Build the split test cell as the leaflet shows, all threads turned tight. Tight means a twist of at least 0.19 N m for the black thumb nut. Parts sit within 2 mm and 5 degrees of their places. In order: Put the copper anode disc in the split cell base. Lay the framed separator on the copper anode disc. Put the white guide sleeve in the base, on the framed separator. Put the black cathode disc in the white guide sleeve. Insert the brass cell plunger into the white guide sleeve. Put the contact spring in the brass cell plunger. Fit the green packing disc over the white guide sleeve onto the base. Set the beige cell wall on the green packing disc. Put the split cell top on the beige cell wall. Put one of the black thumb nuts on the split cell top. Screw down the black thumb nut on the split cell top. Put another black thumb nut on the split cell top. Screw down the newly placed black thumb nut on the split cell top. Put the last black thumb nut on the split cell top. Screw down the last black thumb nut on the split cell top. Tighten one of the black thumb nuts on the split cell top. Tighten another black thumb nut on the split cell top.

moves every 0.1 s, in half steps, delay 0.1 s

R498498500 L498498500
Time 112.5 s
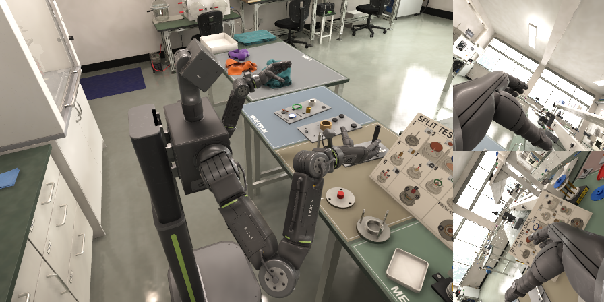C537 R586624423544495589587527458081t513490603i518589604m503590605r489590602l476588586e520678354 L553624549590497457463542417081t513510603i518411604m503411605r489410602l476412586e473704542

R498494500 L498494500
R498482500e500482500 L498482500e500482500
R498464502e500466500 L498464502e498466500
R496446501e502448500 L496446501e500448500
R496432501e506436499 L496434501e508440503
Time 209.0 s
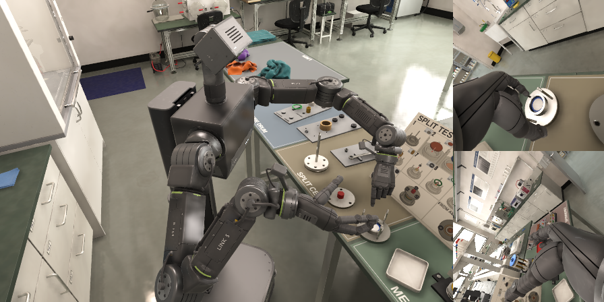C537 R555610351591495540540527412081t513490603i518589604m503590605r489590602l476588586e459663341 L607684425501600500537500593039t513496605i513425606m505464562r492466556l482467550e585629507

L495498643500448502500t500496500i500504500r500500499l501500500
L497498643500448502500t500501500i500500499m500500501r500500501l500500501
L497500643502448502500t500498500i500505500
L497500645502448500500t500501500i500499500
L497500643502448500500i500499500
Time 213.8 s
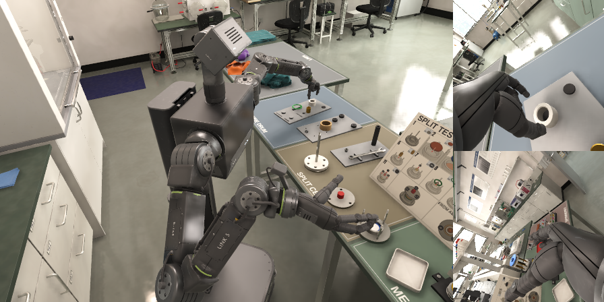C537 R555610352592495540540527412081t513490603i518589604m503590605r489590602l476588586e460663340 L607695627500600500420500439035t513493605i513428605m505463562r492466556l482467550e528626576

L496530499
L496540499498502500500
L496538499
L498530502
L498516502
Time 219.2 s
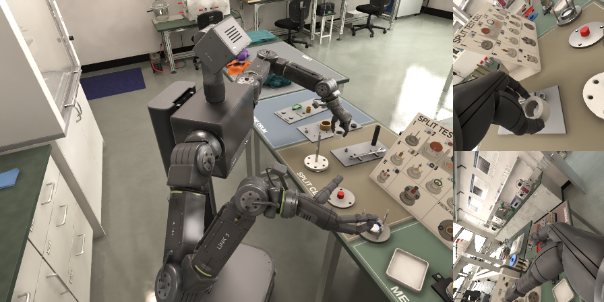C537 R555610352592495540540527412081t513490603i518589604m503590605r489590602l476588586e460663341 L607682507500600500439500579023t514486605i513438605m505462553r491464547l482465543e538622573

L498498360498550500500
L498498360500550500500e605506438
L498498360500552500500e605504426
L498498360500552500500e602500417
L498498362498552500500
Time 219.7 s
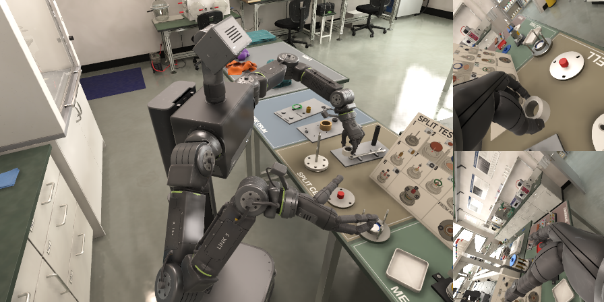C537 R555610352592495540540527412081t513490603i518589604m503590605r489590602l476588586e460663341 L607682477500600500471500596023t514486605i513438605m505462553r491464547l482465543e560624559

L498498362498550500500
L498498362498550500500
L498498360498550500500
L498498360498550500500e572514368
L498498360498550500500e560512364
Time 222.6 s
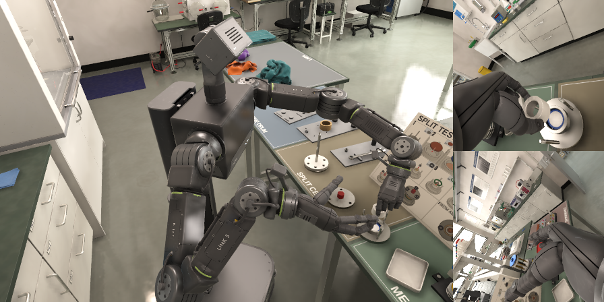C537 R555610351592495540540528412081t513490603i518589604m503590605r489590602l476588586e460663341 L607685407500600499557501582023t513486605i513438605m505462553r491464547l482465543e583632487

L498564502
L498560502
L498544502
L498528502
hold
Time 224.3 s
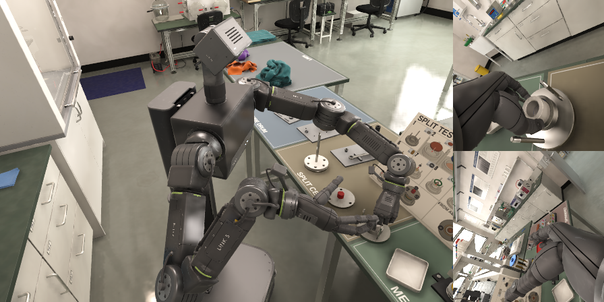C537 R555610351592495540540528412081t513490603i518589604m503590605r489590602l476588586e460663341 L607699407500600500557499582023t513486605i513438605m505462553r491464547l482465543e581640483

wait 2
Lt500491499i501510498
Lt500497500i500503500
Lt500501500i500499500
Lt500501500
Lt500502500i500498500
Lt500502500i500498500
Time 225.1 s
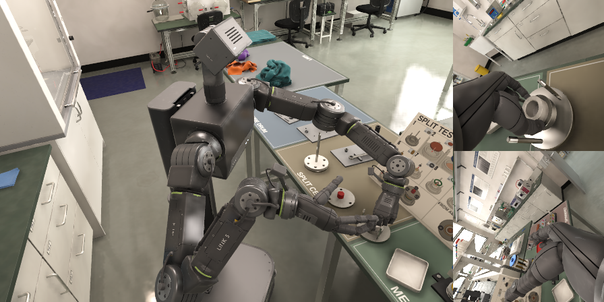C537 R555610351592495540540528412081t513490603i518589604m503590605r489590602l476588586e460663341 L607700407500600500557499582026t513488605i513436605m505462553r491464547l482465543e581640483

Lt500504500i500495500m500500501r500501501l500500501
Lt500502500m500501505
Lm500500505r500501505l500502504
Lm500500505r500501504l500501503
Lm500500505l501501505
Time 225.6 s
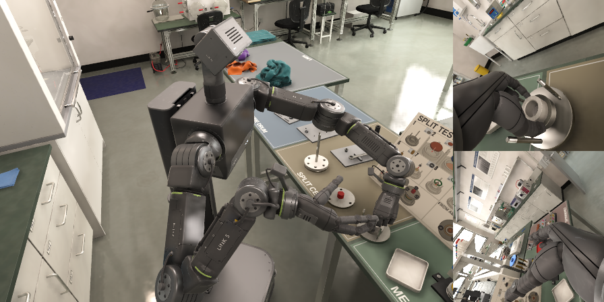C537 R555610351592495540540527412081t513490603i518589604m503590605r489590602l476588586e460663341 L607700407500600500557499582031t513491605i513431605m505463558r491465550l481466545e581640483

Lr500500502
Ll501501502
Lt499500500r500500502l500500501
Ll500500501
L499494504r500500502
L499488504
L497472504
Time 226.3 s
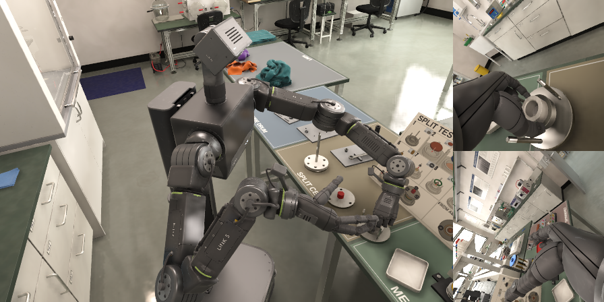C537 R555610351592495540540528412081t513490603i518589604m503590605r489590602l476588586e460663341 L607700407500600500557499582031t512491605i513431605m505463562r492466555l482467550e581640483

L498454502
L498434502e509462509
L498424502
L498430502
L497448504
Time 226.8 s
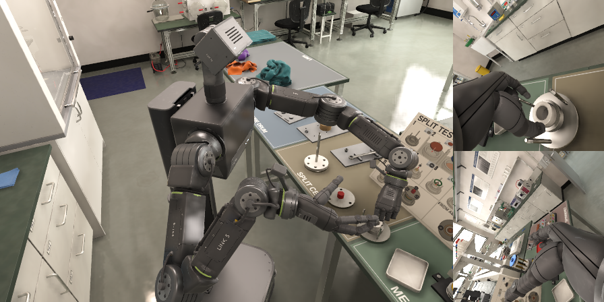C537 R555610351592495540540527412081t513490603i518589604m503590605r489590602l476588586e459663341 L607689407501600500557499582031t512491605i513431605m505463562r492466555l482467550e583633486

L499468504
hold
hold
hold
hold
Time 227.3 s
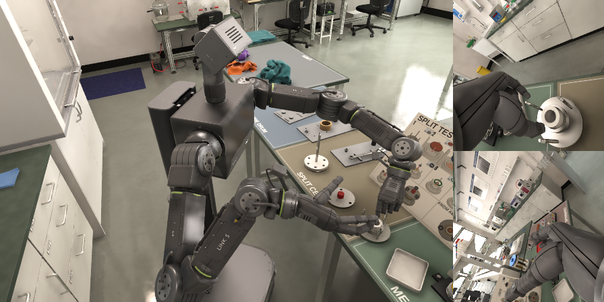C537 R555610351592495540540527412081t513490603i518589604m503590605r489590602l476588586e459663341 L607684407500600500557499582031t512491605i513431605m505463562r492466555l482467550e583632486

Li499498500
Lt500505500i499494500
Lt500512500i499487500
Lt500517499i500484499
Lt501515498i501487498
hold
Lt500504499
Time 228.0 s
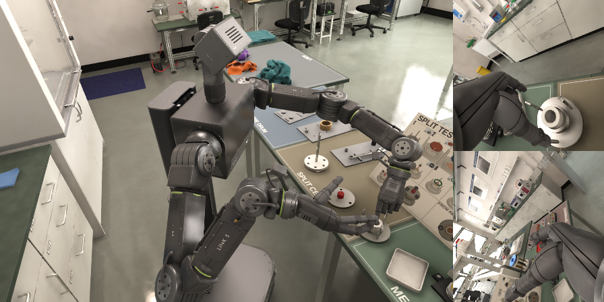C537 R555610351592495540540527412081t513490603i518589604m503590605r489590602l476588586e459663341 L607684407500600500557499582058t513509603i513413605m505463562r492466555l482467550e583632486

hold
hold
Li500497499
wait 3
L499498520500492500500t501492501i500505501
L500498540500482500500t501488498i500510499
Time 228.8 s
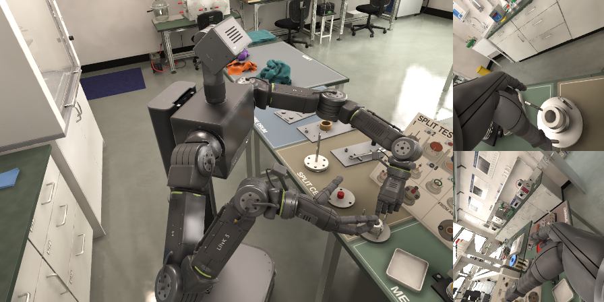C537 R555610351592495540540528412081t513490603i518589604m503590605r489590602l476588586e459663341 L607684407500600500557499582061t512511603i513411604m505463562r492466555l482467550e583632487

L504498578500468500500t500486492i500512493
L507498610500456500500t500487487i500510489e506484641
L507498635500446500500t500490489i500509488e496476661
L505498645500440500500t500490494i500510493
L503500646500438502500t499500499i500501499
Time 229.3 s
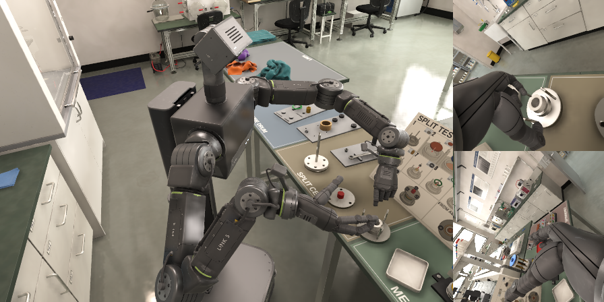C537 R555610352591495540540527412081t513490603i518589604m503590605r489590602l476588586e460663341 L608684425501600501533499594030t513490592i513431593m505463562r492466555l482467550e584628515

L505498647500438502500t500496499i501503498m500500499r500500499l500500499
L505500647500438502500i501504499m500500501r500501500l501500500
L507498647500438500500t500497499i500505498m500501500e434478631
L507500647500438500500i500502500m500500501r500500501l500500501
L507498645500438500500t500501500i500501500
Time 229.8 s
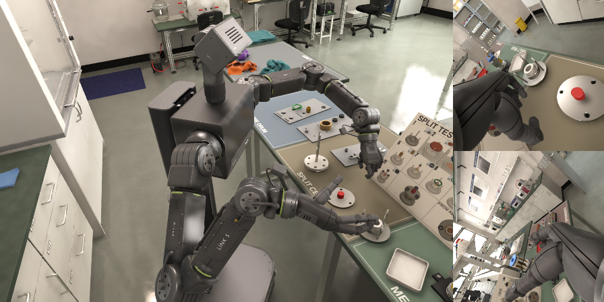C537 R555610352591495540540527412081t513490603i518589604m503590605r489590602l476588586e460663341 L610684456501600501488499599022t513485590i514437591m505464562r492467555l482467550e572624545

L505500645500438502500t500498499i500503499m500500499r500500499l500500499
L505498645500438502500t500501500i500501500m499500500r501500500l501500500
L505500645500438500500t500498500i500502500m500500499r500500499l500500499
L507498645502438500500t501500501i500498501m500500501r500500501l500500501
L507500645502438500500
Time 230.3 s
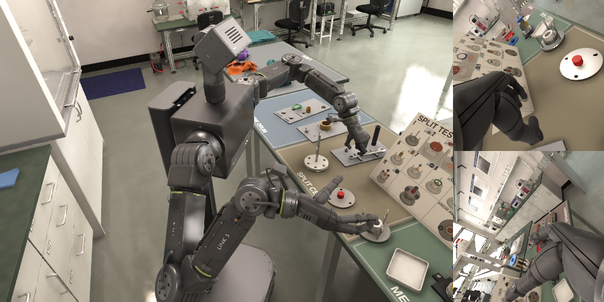C537 R555610352591495540540527412081t513490603i518589604m503590605r489590602l476588586e460663341 L612684486500600500446500584020t513484590i514439591m505463562r492466555l482467550e553624565

L507498647502438500500
L507500647502438500500
L507498647502438500500
L505500645500438500500
Re500498500 L507498645500438500500e431502523
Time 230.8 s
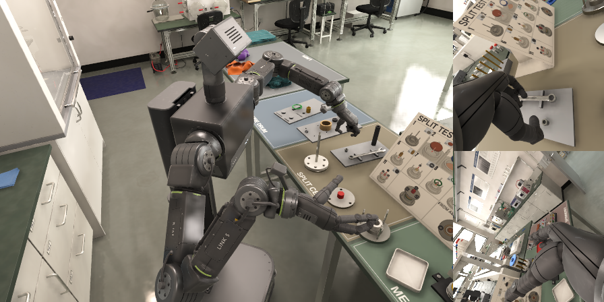C537 R555610352591495540540527412081t513490603i518589604m503590605r489590602l476588586e460663341 L614684517499600500415499552021t514484591i514437592m505463563r492466556l482467551e535623574

L507498645500438500500
L507498645502438500500
L505500645502438500500
L505500645502438500500
L507504645502438500500e477506502
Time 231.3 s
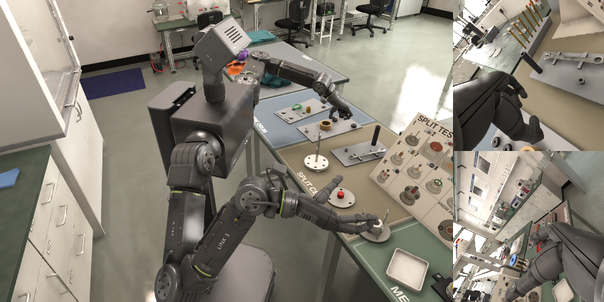C537 R555610352591495540540527412081t513490603i518589604m503590605r489590602l476588586e460663341 L616684547499600500400499510021t514484591i514437592m505463563r492466556l482467551e524623577

L507510643502438500500
L508522641502438500500
L506532639502438498500
L506540637502438498500
L506544637502438498500
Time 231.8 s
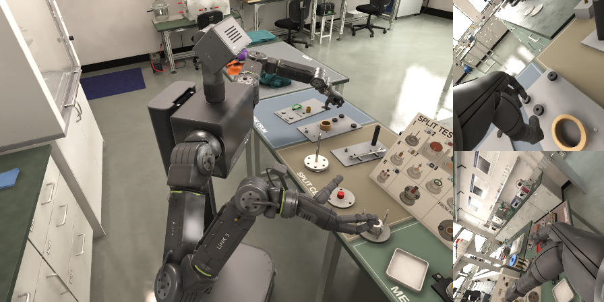C537 R555610352591495540540527412081t513490603i518589604m503590605r489590602l476588586e460663341 L617688577499600499406499465021t514484591i514437592m505463563r492466556l482467551e524623577

L507544635502438500500
L507544635502438500500
L507544631502440500500
L506542625502444500500
L506532602502454500500
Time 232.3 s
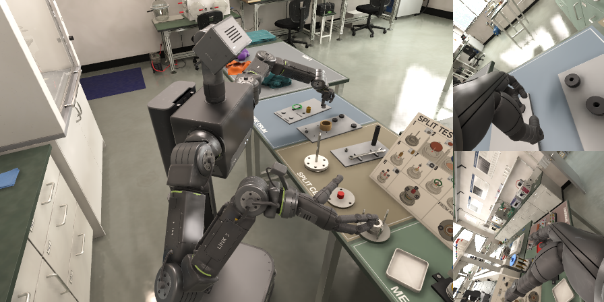C537 R555610352592495540540527412081t513490603i518589604m503590605r489590602l476588586e460663341 L619698605499600498430498429021t514484591i514437592m505463563r492466556l482467551e536624574

L504522574504466499500
L504510541504480499500
hold
hold
hold
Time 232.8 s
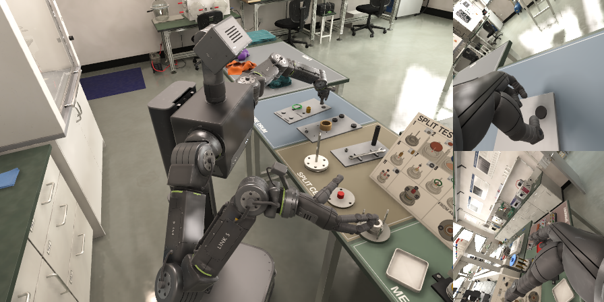C537 R555609352592495540540527412081t513490603i518589604m503590605r489590602l476588586e460663341 L620702617500600500445499416021t514484591i514437592m505463563r492466556l482467551e544626570

L498498500500500500500
hold
hold
L498498498
hold
hold
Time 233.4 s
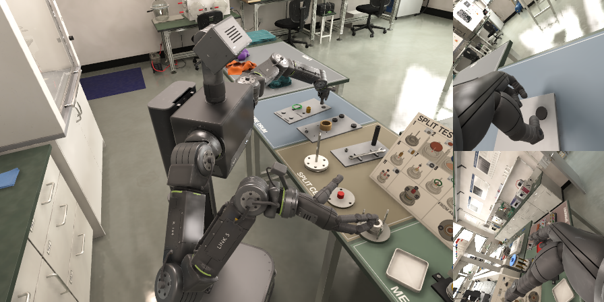C537 R555609352592495540540527412081t513490603i518589604m503590605r489590602l476588586e460663341 L620702617499600500445499416021t514484591i514437592m505463563r492466556l482467551e545626570

L498504498
L496514497
L496526497
L498532498502500498500
L498530498
L498522498
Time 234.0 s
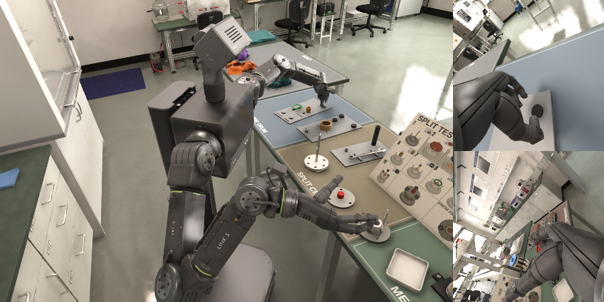C537 R555610352592495540540527412081t513490603i518589604m503590605r489590602l476588586e460663341 L620706617500600500445500416021t514484591i514437592m505463563r492466556l482467551e547627568

L498512500
hold
hold
hold
hold
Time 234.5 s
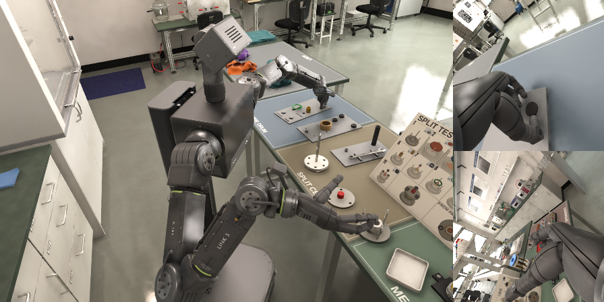C537 R555610352592495540540527412081t513490603i518589604m503590605r489590602l476588586e460663341 L620709617500600500445500416021t514484591i514437592m505463563r492466556l482467551e548628568

hold
L497498495
L497498493
hold
L496496497
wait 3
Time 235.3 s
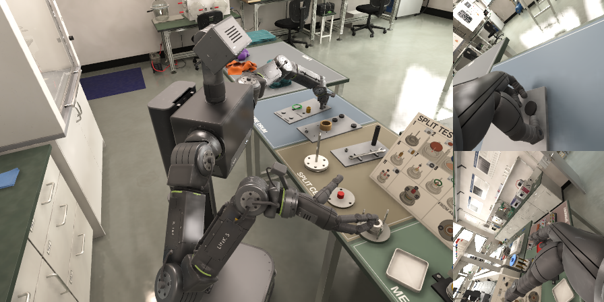C537 R555610352592495540540527412081t513490603i518589604m503590605r489590602l476588586e460663341 L620709616500600500445500416021t514484591i514437592m505463563r492466556l482467551e548628568

hold
L498500502
hold
L497502504
L498502502
L498504502
L498506500
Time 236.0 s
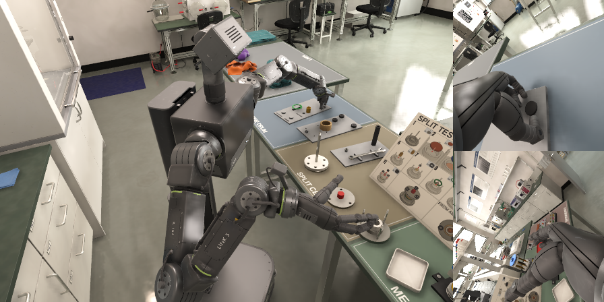C537 R555610352592495540540527412081t513490603i518589604m503590605r489590602l476588586e460663341 L620709617500600500445500416021t514484591i514437592m505463563r492466556l482467551e548628568

L498506500
L498506498
L498498500
hold
Lt499500500
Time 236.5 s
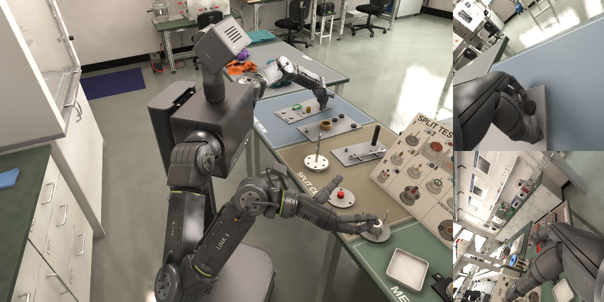C537 R555610352592495540540527412081t513490603i518589604m503590605r489590602l476588586e460663341 L620710617500600501445501416021t514484591i514437591m505463563r492466556l482467551e549629567

Li499500500
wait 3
L498500498
hold
L498502498
Lt501499500i500500501
Lt501495500i500505501
hold
L498504500i501505500
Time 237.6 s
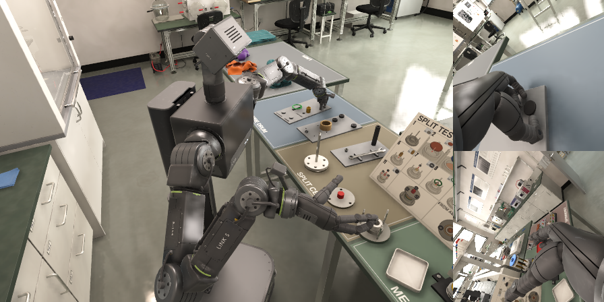C537 R555610352592495540540527412081t513490603i518589604m503590605r489590602l476588586e460663341 L620710617500600501445501416017t514481591i514439591m505463563r492466556l482467551e549629567

Li500505500
Lt500499500
Lt500498500i500504501
Lt500497500i500504501
L498504500t500496500i500504501
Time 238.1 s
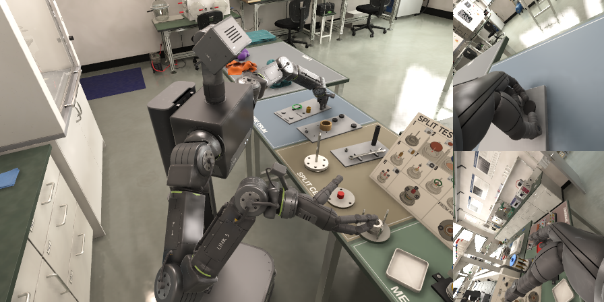C537 R555610352592495540540527412081t513490603i518589604m503590605r489590602l476588586e460663341 L620710617500600501445501416011t514478590i515446591m505463563r492466556l482467551e549629567

Lt501500500i500501500m500500499l500500499
Lt500497499i500503499m500500498r500500498l500500498
Lm500500497
Lt501496499i501504499m500500497r500500497l501500498
Lm500500497l501500498
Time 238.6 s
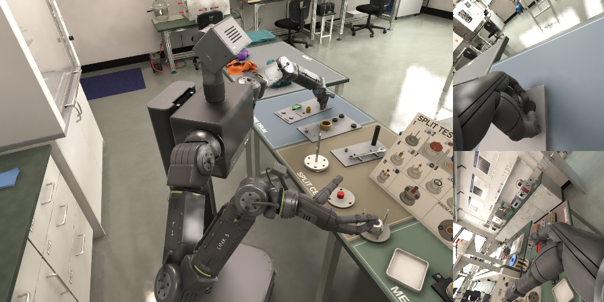C537 R555610352592495540540527412081t513490603i518589604m503590605r489590602l476588586e460663341 L620710617500600501445501416010t514477590i515446591m505463561r492466554l482467549e549629567

Lt500497499m500500497r500500498
hold
Lm500500497r500500498l500500498
L498500500
hold
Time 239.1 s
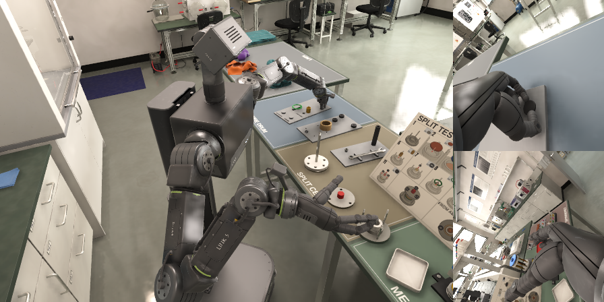C537 R555610352592495540540527412081t513490603i518589604m503590605r489590602l476588586e460663341 L620710617500600501445501416010t514477590i515446591m505463555r492467551l482467546e549629567

L498502500m500499499r500499498l500499498
L498500500
L498496500
L498492500
L498488500i500505498r499499499
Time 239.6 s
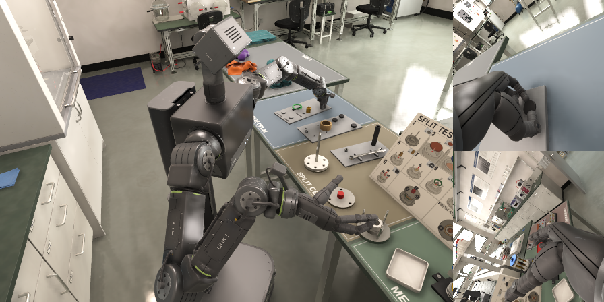C537 R555610352592495540540527412081t513490603i518589604m503590605r489590602l476588586e460663341 L620710617500600501445500416010t514477590i515446591m505462554r492466549l482466544e549629567

L498486500
L498486498
Lt500497499
Li500502500m500500501r500500501l500500501
L496496499i500501501
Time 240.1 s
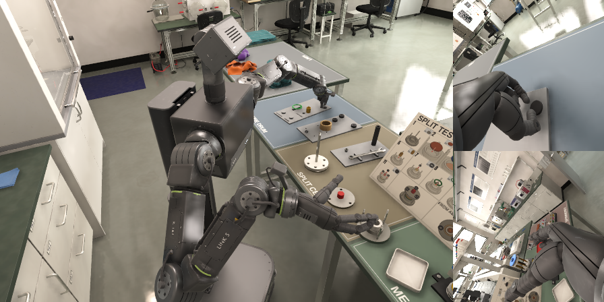C537 R555609352592495540540527412081t513490603i518589604m503590605r489590602l476588586e460663341 L620708617500600500445500416005t514474589i515450590m505462555r491465548l482466544e548628568

Lt500499501i500500502m500501508r500501507l500501506
Lt500497501i500504501
L498498500t500496501
Lt500496500i500505500
Lt500496500i501505500
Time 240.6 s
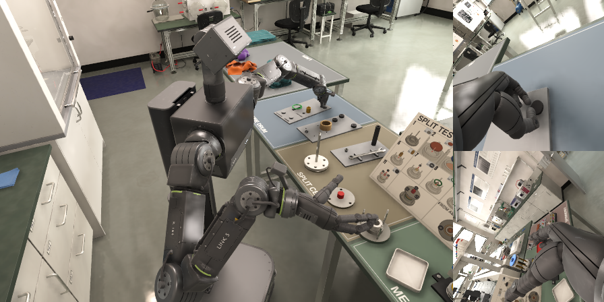C537 R555609352592495540540527412081t513490603i518589604m503590605r489590602l476588586e460663341 L620708617500600500445500416000t514470591i515453592m505464562r491466555l482467550e547628568

Lt500496500
L496498499500498500500t500504500i499493500
L496498499500494500500
L492498499500486500500
L490498498500478500500
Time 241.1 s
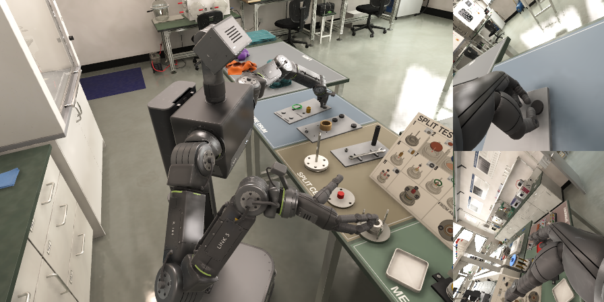C537 R555609352592495540540527412081t513490603i518589604m503590605r489590602l476588586e460663341 L620708617500600500448500415004t514472591i515449592m505463563r491466555l482467550e548628568

L488498498500472500500
L486502498500472498500
L488504498500478498500
L492506499500486500500
L498506500
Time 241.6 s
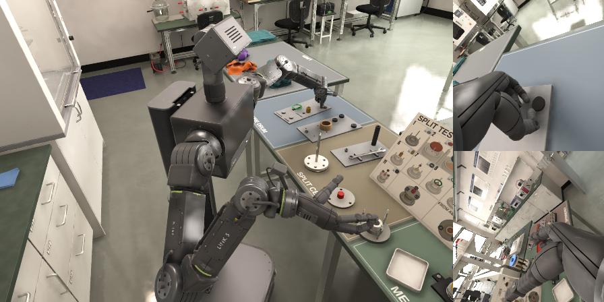C537 R555609352592495540540527412081t513490603i518589604m503590605r489590602l476588586e460663341 L618709617501600500463501407005t514473590i515448592m505463563r491466555l482467550e548628568

L504504499
L511502498
L512498498
L514498498
L514498498
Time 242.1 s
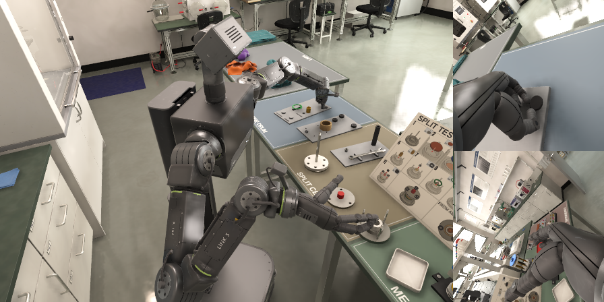C537 R555610352592495540540527412081t513490603i518589604m503590605r489590602l476588586e460663341 L620710617500600500464500407005t514473590i515448592m505463563r491466555l482467550e552630565

L514498500
L514498498
L514498498
L514498500
L512498498
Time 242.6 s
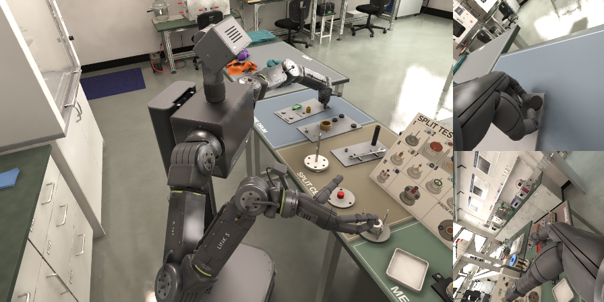C537 R555609352592495540540527412081t513490603i518589604m503590605r489590602l476588586e460663341 L623710617500600500464500407005t514473590i515448592m505463563r491466555l482467550e554631563

L510496500
hold
L502496500
hold
hold
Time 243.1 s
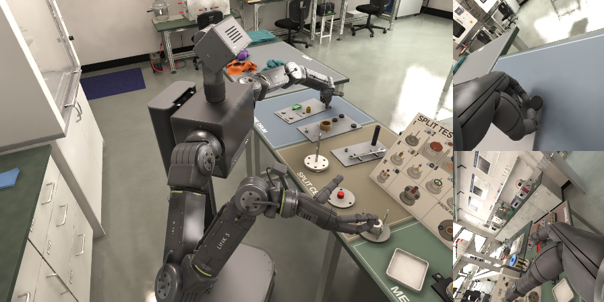C537 R555609352592495540540527412081t513490603i518589604m503590605r489590602l476588586e460663341 L625710617500600500464500407005t514473590i515448592m505463563r491466555l482467550e557633561

hold
hold
L500498498
hold
L503498496
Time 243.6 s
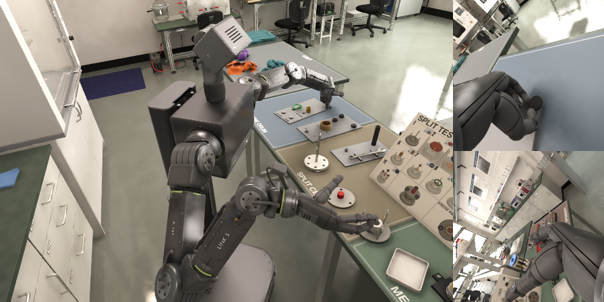C537 R555610352592495540540527412081t513490603i518589604m503590605r489590602l476588586e460663341 L625710617500600500464500407005t514473590i515448592m505463563r491466555l482467550e557634560

hold
L501498496498498498500
L500498498
Lt500502500i500498500
L498498500500500500500t500508501i499492499
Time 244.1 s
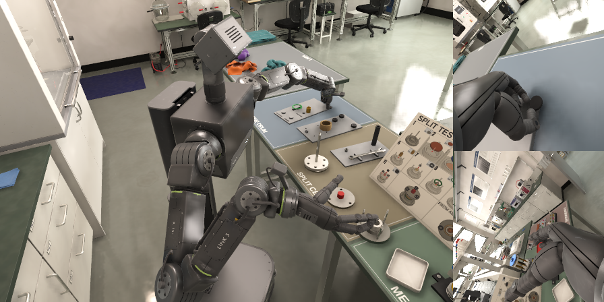C537 R555609352592495540540527412081t513490603i518589604m503590605r489590602l476588586e460663341 L626710616501600499465500406006t514474590i515448592m505463563r491466555l482467550e558634560

Lt499510501i499490499
hold
Lt499504499
Lt500501499
hold
hold
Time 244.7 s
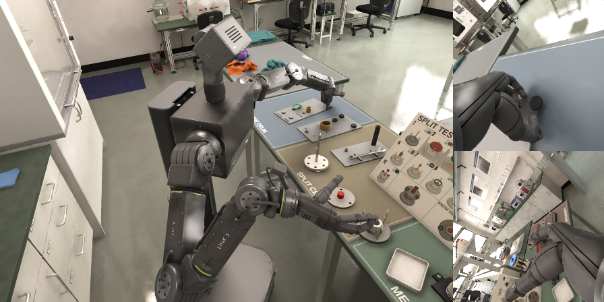C537 R555610352592495540540527412081t513490603i518589604m503590605r489590602l476588586e460663341 L626710616500600500465500406020t514483590i514438591m505463563r491466555l482467550e558634560

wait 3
L500496498
L505496497
L509498495
L511498496
L509498495
L507498497
L503498496
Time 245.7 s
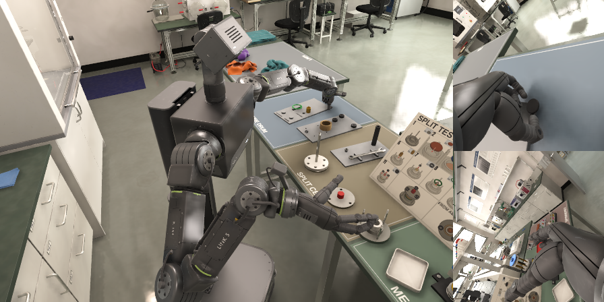C537 R555610352592495540540527412081t513490603i518589604m503590605r489590602l476588586e460663341 L628710616501600500465500406020t514483590i514438591m505463563r491466555l482467550e560636557

hold
hold
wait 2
L498500500
L496502499
L496506499502502500500
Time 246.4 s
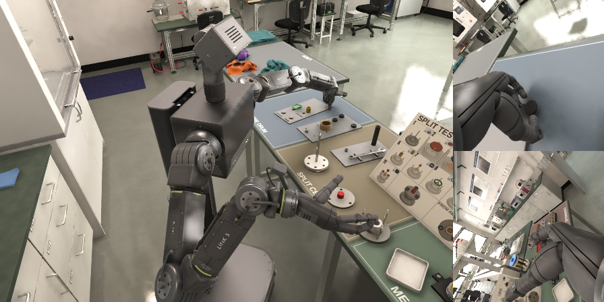C537 R555610352592495540540527412081t513490603i518589604m503590605r489590602l476588586e459663341 L629710616500600500465500406020t514483590i514438591m505463563r491466555l482467550e561637556

hold
L498504500
hold
L498500498
hold
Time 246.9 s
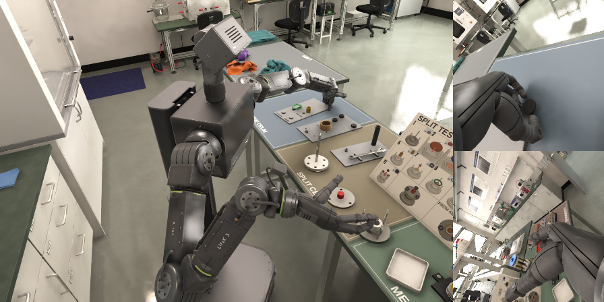C537 R555610352592495540540527412081t513490603i518589604m503590605r489590602l476588586e460663341 L628711616500600500464500407020t514483590i514438591m505463563r491466555l482467550e561638556

Lt500497500i500502500
Lt500495500i500505500
hold
Lt501497500i501504500
Li501504500
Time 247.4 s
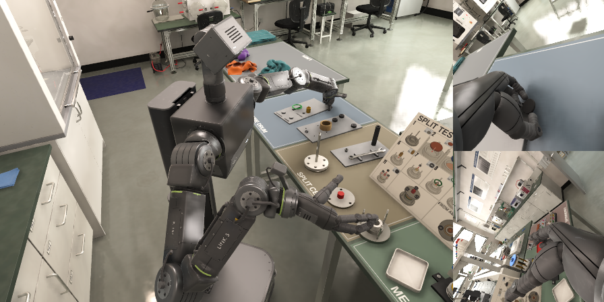C537 R555610352592495540540527412081t513490603i518589604m503590605r489590602l476588586e459663341 L629711616500600500464500407014t514479590i514442591m505463563r491466555l482467550e561638556

Lt500499500i500504500
Lt500498500i500504500
Lt500500499i500501499
Lt500497498i500503498m500500498r500500498l501500498
Lt500496498m500500497
